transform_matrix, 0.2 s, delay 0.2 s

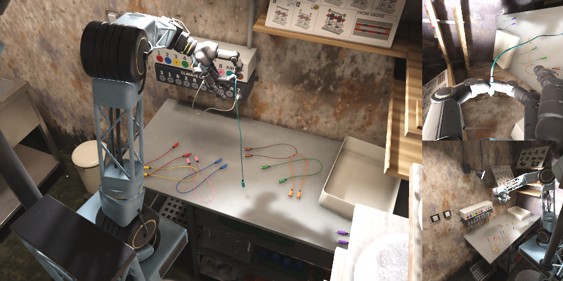R 641 -32 535, 30 -81 -51, -8 51 -86, 4, tips 0 -16 157, 30 94 176, 0 11 160, -30 95 176. Base. Camera -249 -486 1239, 59 37 -72, 52 -85 -2
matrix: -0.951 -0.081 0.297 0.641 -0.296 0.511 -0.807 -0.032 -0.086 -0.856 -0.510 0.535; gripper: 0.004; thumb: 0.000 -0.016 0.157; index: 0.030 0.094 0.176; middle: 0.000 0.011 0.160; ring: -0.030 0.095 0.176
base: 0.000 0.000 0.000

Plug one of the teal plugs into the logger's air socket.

matrix: -0.946 -0.062 0.319 0.644 -0.316 0.408 -0.857 -0.119 -0.077 -0.911 -0.405 0.489; gripper: 0.000; thumb: 0.000 0.001 0.146; index: 0.030 0.093 0.177; middle: 0.000 -0.018 0.140
